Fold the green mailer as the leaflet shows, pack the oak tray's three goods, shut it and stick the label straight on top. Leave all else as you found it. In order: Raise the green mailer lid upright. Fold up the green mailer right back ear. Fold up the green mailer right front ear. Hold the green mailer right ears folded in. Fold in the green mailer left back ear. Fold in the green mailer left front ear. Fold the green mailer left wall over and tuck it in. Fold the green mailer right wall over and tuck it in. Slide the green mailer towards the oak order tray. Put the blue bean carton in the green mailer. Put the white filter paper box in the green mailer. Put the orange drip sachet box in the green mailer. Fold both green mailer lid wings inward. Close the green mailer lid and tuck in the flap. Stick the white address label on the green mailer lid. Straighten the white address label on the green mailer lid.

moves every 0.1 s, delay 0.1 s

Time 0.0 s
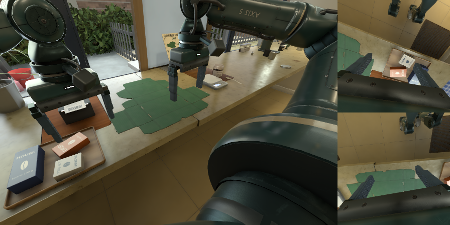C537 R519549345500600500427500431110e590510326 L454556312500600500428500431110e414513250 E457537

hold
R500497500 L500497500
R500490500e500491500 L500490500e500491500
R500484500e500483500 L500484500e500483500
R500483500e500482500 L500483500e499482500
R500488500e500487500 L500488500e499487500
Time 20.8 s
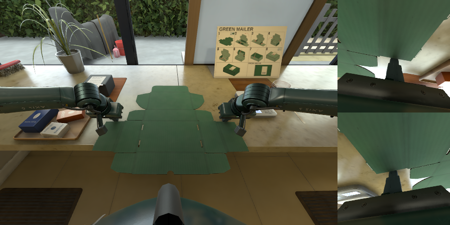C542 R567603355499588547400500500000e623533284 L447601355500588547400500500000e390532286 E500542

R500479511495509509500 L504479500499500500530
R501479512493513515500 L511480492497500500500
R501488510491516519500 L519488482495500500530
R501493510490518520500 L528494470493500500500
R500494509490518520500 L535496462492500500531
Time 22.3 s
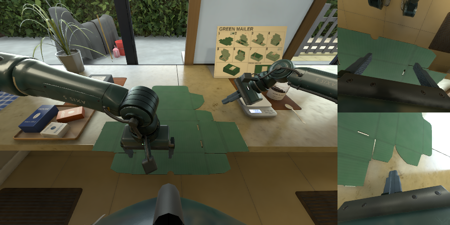C542 R567590370442576528476450583000e623539284 L492594306499599511400499500110e420523306 E500542

R496496510485514520500 L506528496
R495497510484513521500 L502531502
R493498510484511521500 L500526505
R492499510482509520500 L500520506e502507502
R492499510481508520500 L500511504e501502501
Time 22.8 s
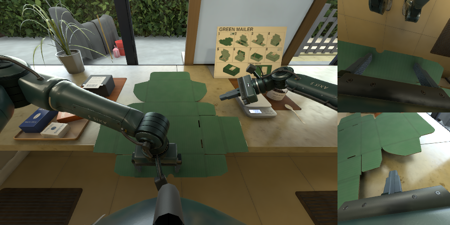C542 R565589375422557527515475596000e620546287 L496609303500600508400500500110e425532309 E500542

R490500509482507520500
R483501507483505516500
R477499504484502512500
R474500502484500511500
R474500502485500510500
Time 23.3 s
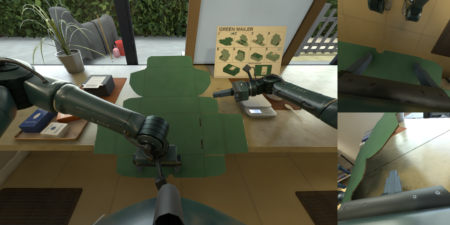C542 R556588379409537521528516595000e611553295 L496612304500600508400500500110e426533310 E500542

R475500502488500508500
R477500501490500506500
R479500500491499504500
R481500500492499503500 L499500500
R482500501493499503500 L499497499
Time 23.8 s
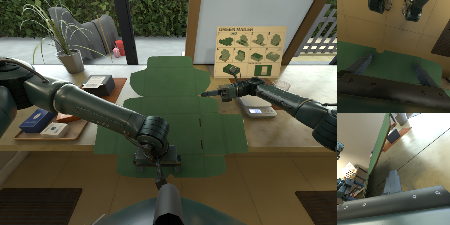C542 R543588380405527513524541588000e602556300 L496612304500600508400500500110e426533310 E500542

R485500501494499503500 L500495498
R491500500 L500494498
L500493498
L500493498
L500491499
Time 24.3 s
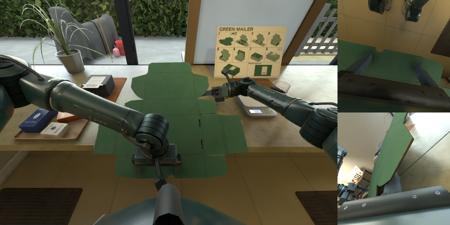C542 R537588380403524510521549585000e598557303 L496609303500600508400500500110e426531309 E500542

L500483504504500500500
L500476510509500500500
L500474522516500500500
L501475534521500500500
L501480542524500500500
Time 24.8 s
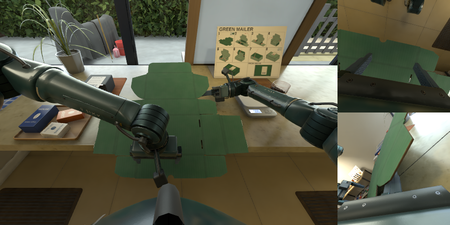C542 R537588380403524510521549585000e598557303 L496599308500598522400500500110e425524308 E500542

L500486546526500500500
L500492544524500499500
L501498537521500499500
L501507525515500500500
L500514514509500500500
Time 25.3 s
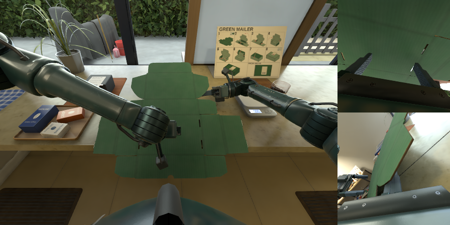C542 R537588380404524510521549585000e598557303 L496592331500578562400501500110e428520308 E500542

L500518506505500500500
L500520501503500500500
L500520498
L500520497499501501500
L500516496
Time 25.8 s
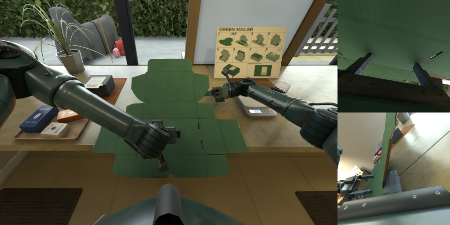C542 R537589380404525510521549585000e598558303 L496599336500570571400501499110e431526310 E500542

L499512496
hold
hold
R501492490508495499500
R503485479517489498500e519491491
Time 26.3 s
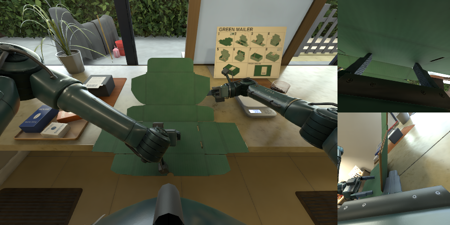C542 R537588380403524510521549585000e598558303 L496600336501569572400500500110e432527311 E500542

R503486476522487498500e518490492
R501490478524486498500
R499495479525485497500
R498498481525485497500
R498501481525486497500
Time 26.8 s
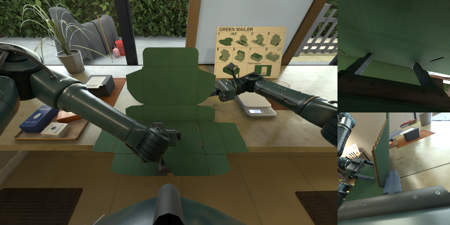C542 R537582370404527498502514599000e606554299 L496600336501569572400500500110e432527311 E500542

R498503482525486496500
R497507480524486494500
R497511479523486493500
R496514479519487493500
R496516478514489493500e508495495
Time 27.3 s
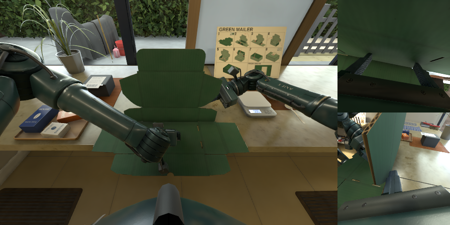C542 R536583359409539487474469591000e611552296 L496600336501569572400500500110e432527311 E500542

R496517479507492495500
R496517481502496496500
R496515484
R497513489
R505505503497502500500
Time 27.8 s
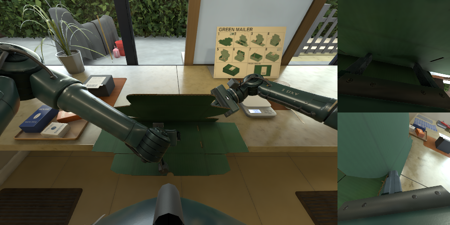C542 R535590346415550482457456579000e616551292 L496600336501569572400500500110e432527311 E500542

R513500517495503499510
R519501523492505500509
R520504524490507501515
R520506523489509501500
R518506522488510501521
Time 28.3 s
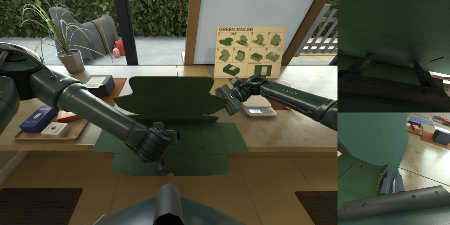C542 R542591353414548483463465586009e613553293 L496600336501569572400500500110e432527311 E500542

R511503517480512503500
R504499510472514505519
R498498503472513506500
R494499497475511505514
R490500494479510504500e508501493
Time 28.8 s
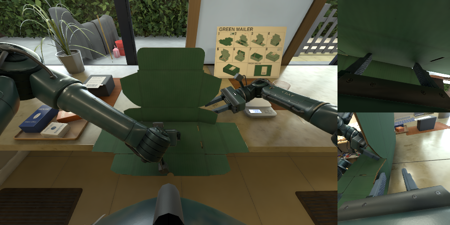C542 R547592360407535487486501599044e610556295 L496600336501569572400500500110e432527311 E500542

R487500495483508503505
R483500496487506503500
R482501498491504502500
R482501499495502501500
R482501500498501500484
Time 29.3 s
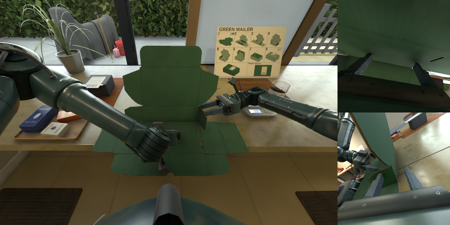C542 R539592357404526491499530595057e612557293 L496600336501569572400500500110e432527311 E500542

R485501499
R490501499500500500468
R494501500
R497501501500500500469
hold
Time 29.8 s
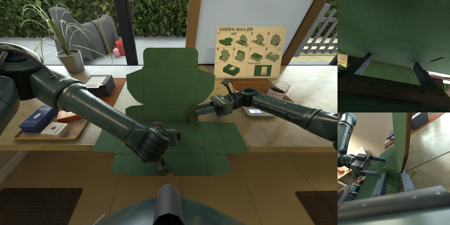C542 R533592356404525492500532595031e611558294 L496600336501569572400500500110e432527311 E500542

R499501500
hold
hold
hold
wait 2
R518499500497498497520 L498513498490499501500
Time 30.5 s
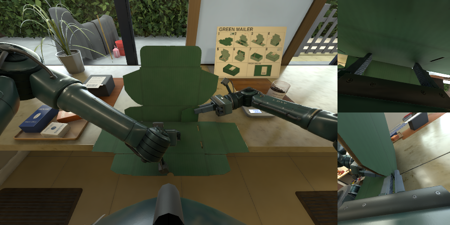C542 R533592356404526492500531595007e611558294 L496600336501569572400500500110e432527311 E500542

R535497499495497495517 L498514498483499501500e493496498
R539497494501498495500 L498514499481499501500
R531498485508498496500 L498514498481499501500
R527499475516498497494e530489470 L498515498481499501500
R527499467522498499500 L499515497481500501500
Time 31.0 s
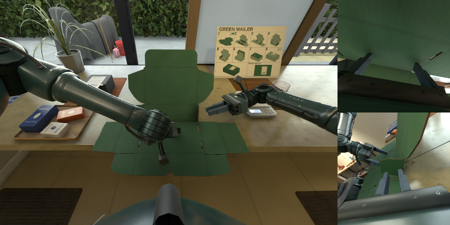C542 R547590352406532489499529596024e618554289 L497600336501583556400500500110e429524309 E500542

R526500462524496499500 L499514496481500501500
R524501460525495499520 L499514496481500501500
R517503457525492498500 L500514495482500501500
R510504454524488497540 L500513495482500501500
R504506457522487497536 L500513494482500501500
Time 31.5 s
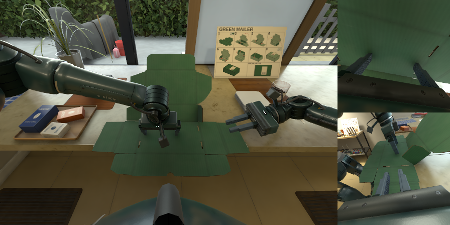C542 R560590330408539498490484598028e634549264 L497601336501596528400501500110e427525309 E500542

R501507461519487497540 L501512494483500501500
R499506467515489497534 L501511494488500501500
R499504475512491497500
R500502486507495499500
R500501496
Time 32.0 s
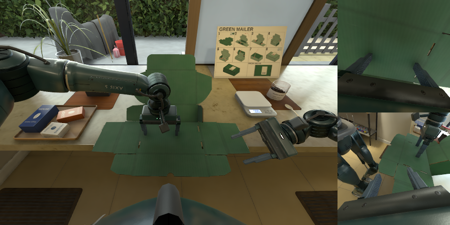C542 R561593310412547492468454583073e639545250 L497602336501600508400501500110e428528310 E500542

hold
hold
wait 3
R501501501
hold
hold
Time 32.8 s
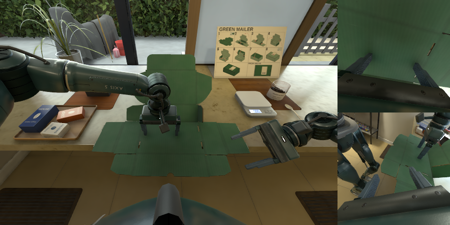C542 R561593309412547492467452581080e639544249 L497602336501600508400501500110e428528310 E500542

hold
R496514499504500501504 L501511494
R492526497507501502505 L501512494
R486523496506502502500
R480513498504502501500
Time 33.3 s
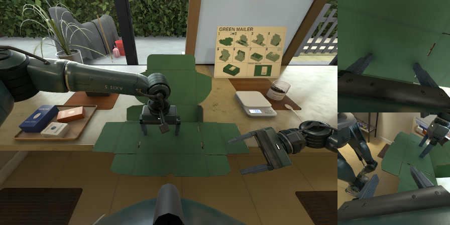C542 R558600308411546496469447578085e639546249 L497602336501600508400501500110e428528310 E500542

R473505500502502500500
R468501501501503500500e497504513
R468500500
R472500501501502500500
R472499502501503500500
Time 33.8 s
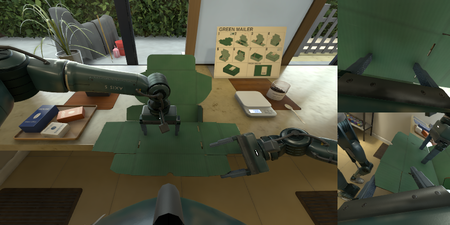C542 R543602307411546500471444578086e637548255 L497601336501600508400501500109e428528310 E500542

R476498502500503501487
R487495500499502504500 L501512495
R497492498498501508478
R502491497497502508500
R502490497496502507481
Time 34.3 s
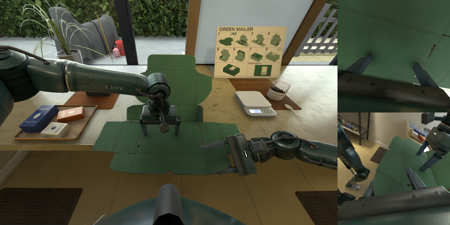C542 R535600307408539503479443579060e636551258 L497602336501600508400501500109e428528310 E500542

R501489498495502506500
R501489499494504504481
R500490501492505501500
R499490503492505499481
R499491505499506499500
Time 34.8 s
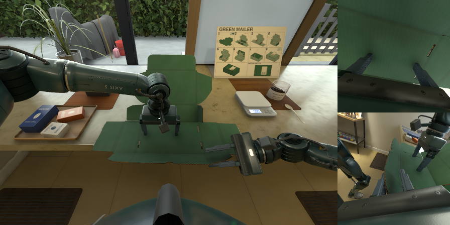C542 R536595306406534506488451586028e637550254 L497602336501600508400501500109e428528310 E500542

R499492508504508500490
R498494511493511502500
R498496513480515502500
R498499515474516499500
R499501517473514497500
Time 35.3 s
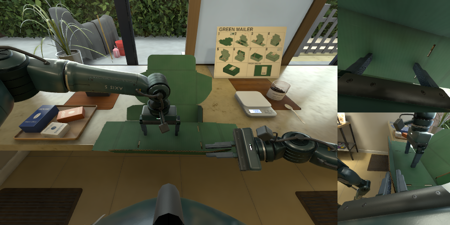C542 R535591311409536519506466594014e638548253 L497602336501600508400501500109e428528310 E500542

R501502517473510495500
R501503517473507494500
R501505516473504495497e492493527
R501506515472501496500e489497530
R502507515472500497496e488500529
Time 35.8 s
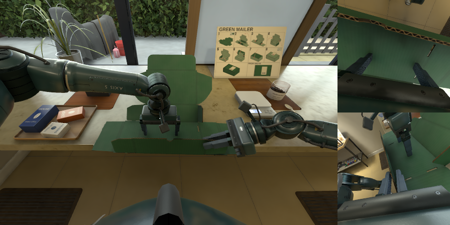C542 R535591317414549510518511598014e635545263 L497601336501600508400501500109e428528310 E500542

R502509515473500497500
R502510513475500497500
R501510511476500498500
R501508508481500498500
R501506506488500498507
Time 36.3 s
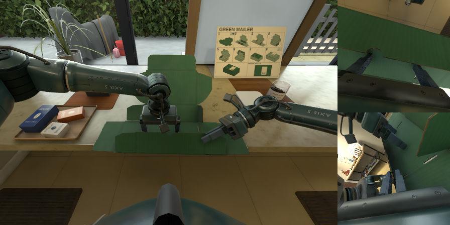C542 R535595323415550482517558580011e628546277 L497602336501600508400501500109e428528310 E500542

R501504504496500498500
R501502502504500499500
R502497499512500502500
R503493495519498504500
R506489493524496505500
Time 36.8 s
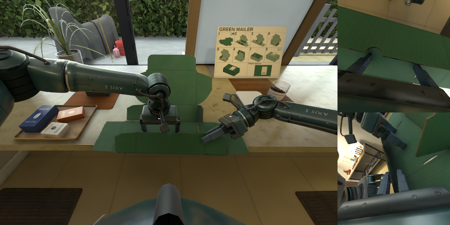C542 R535594323415550483515554583019e627546278 L497602336501600508400501500109e428528310 E500542

R510487492527495506500
R515485489527492508500
R519483485526489509500
R520484481525487510500
R518487476523485509500
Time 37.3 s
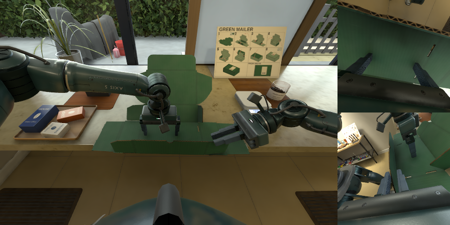C542 R542586316410544494497508600018e635546263 L497602336501600508400501500109e428528310 E500542

R513496470520485507500
R508506467516486505500
R504514471512490502500
R501519479509494500500
R500520494506500499500
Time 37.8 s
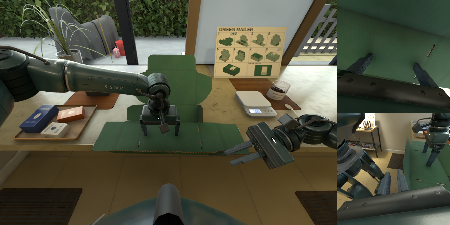C542 R547587299409539486474475593018e639544250 L497602336501600508400501500109e428528310 E500542

R500518509504506498512
R501511518504510498500
R500504522505512498525
R497501518505512498500
R494501512504511498517
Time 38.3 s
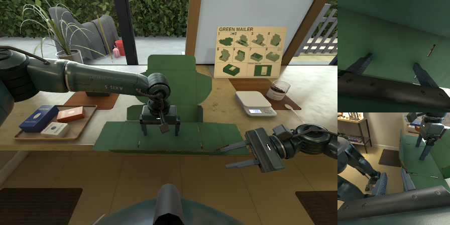C542 R547593305410543503487467593041e639544248 L497602336501600508400501500109e428528310 E500542

R489502509503509499500
R485502508503507499505
R482501505502505499500
R480501503501504499500
R481501501e497502515
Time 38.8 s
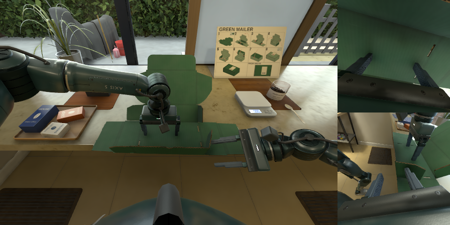C542 R540594309413545518499461592057e639545249 L497602336501600508400501500109e428528310 E500542

R483501500500500500484
R487500502
R491500502499500500474
R495500501
R497501501500500500475
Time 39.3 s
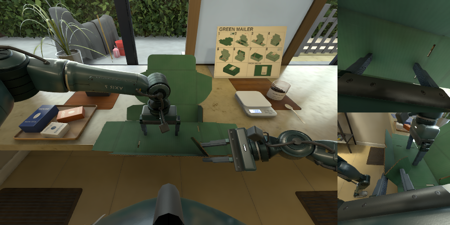C542 R533593310413545519501461592029e637546256 L497601336501600508400501500109e428528310 E500542

R499501502
R500500502
hold
hold
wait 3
R515499503498502494519
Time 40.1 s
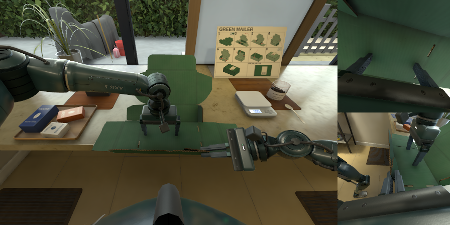C542 R532593310413545520501461592007e637546257 L497601336501600508400501500109e428528310 E500542

R529496504496504489525
R529493506497503488500
R523491509497501488521
R517486515493499485500
R513480522490498482515
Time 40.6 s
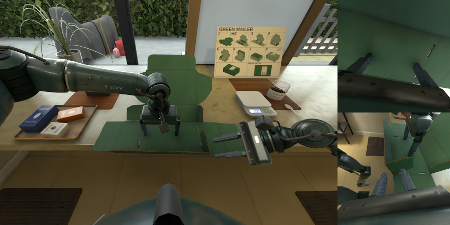C542 R543590312422560520498466594041e639542251 L497601336501600508400501500109e428528310 E500542

R510476526489498480500
R508476526488498479517
R503481526488500480500e477481550
R497488527490502481523e471478549
R490496529491504481500
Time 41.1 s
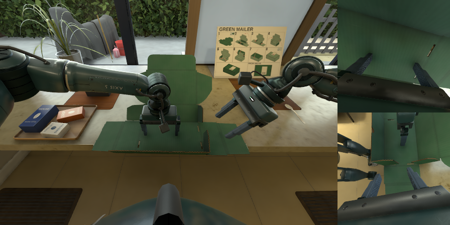C542 R548578325448586502487490599069e630535274 L497602336501600508400501500109e428528310 E500542

R485501531492505482523
R484502529493505484500
R485502525494504486514
R488502520495504488500
R491502516497503491500
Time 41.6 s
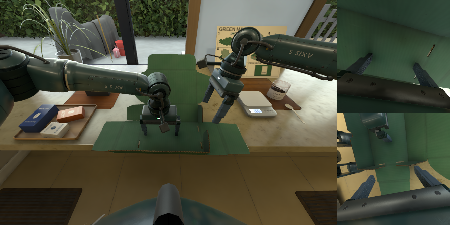C542 R540576341478597490495509599110e609526297 L497601336501600508400501500109e428528310 E500542

R495502509498501495500
hold
hold
hold
R500508507497500500500
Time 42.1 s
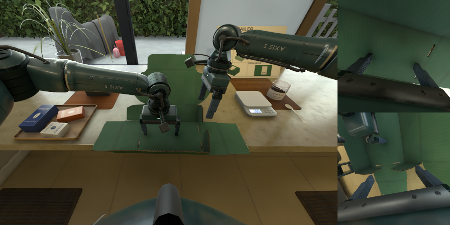C542 R538577345486598487499513599110e601524302 L497601336501600508400501500109e428528310 E500542

R500514512494500500500
R499514507493500500500
R499510498494500500500
R500505488495500500500
R500500481496500500500
